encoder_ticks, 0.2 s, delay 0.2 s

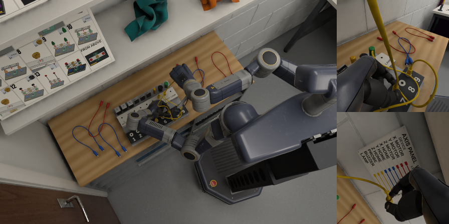R joints -56 97 -90 45 35 -98 60, 366 331 388, 44 -25 -86, 84 46 29, 2, tips 16 35 124, 16 58 126, 6 45 63, -10 43 56, -22 42 51. L joints 84 31 -40 64 69 -108 -50, 329 393 76, -27 -61 -75, -92 40 0, 1, tips 15 -35 124, 16 -58 126, 7 -45 62, -10 -43 56, -22 -41 51. Torso joints 639. Base. Camera -116 538 1444, 31 -10 -95, -30 -96 1
1409,3152,1026,2561,2451,933,2732,2,16,35,124,16,58,126,6,45,63,-10,43,56,-22,42,51,3008,2396,1590,2774,2838,823,1475,1,15,-35,124,16,-58,126,7,-45,62,-10,-43,56,-22,-41,51,639,0,0,2048

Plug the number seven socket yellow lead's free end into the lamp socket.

1407,3151,1026,2555,2451,935,2730,0,18,52,117,19,42,119,6,45,63,-10,43,56,-22,42,51,3008,2390,1588,2760,2831,833,1459,0,17,-53,118,19,-41,119,7,-44,63,-11,-43,55,-21,-41,51,639,0,0,2048
